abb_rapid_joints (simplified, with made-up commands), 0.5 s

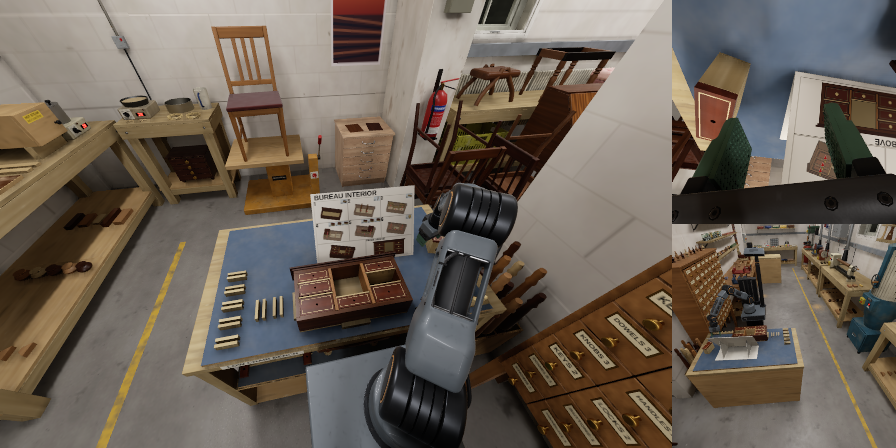R joints 35 43 88 7 39 123, 519 -309 925, 19 -5 -98, -27 96 -10, 65. Torso joints 531. Base. Head -11 44. Camera 20 151 1562, 70 -14 -70, -19 -98 0
MoveAbsJ [35.4,42.9,87.7,6.5,39.0,123.5], v10, fine, tool0;
g_MoveTo 64.5;
Set_torso [531.2];
Set_base [0.0,0.0,0.0];
Set_head [-11.1,44.5];

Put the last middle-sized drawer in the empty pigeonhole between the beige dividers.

MoveAbsJ [38.8,60.1,57.1,8.5,48.0,148.7], v300, fine, tool0;
Set_head [-11.2,44.5];
